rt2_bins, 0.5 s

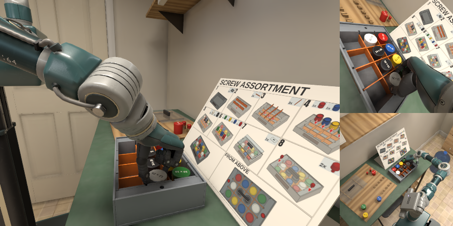R 398 -581 939, -2 1 -100, 93 37 -2, 25, tips 15 20 124, 15 73 125, 6 45 62, -10 42 56, -22 41 51. Base. Camera 284 -881 1162, 42 88 -25, 91 -42 3

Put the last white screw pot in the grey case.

0 128 128 128 128 128 128 175 128 120 129 127 136 129 128 128 128 128 128 128 128 128 128 128 128 128
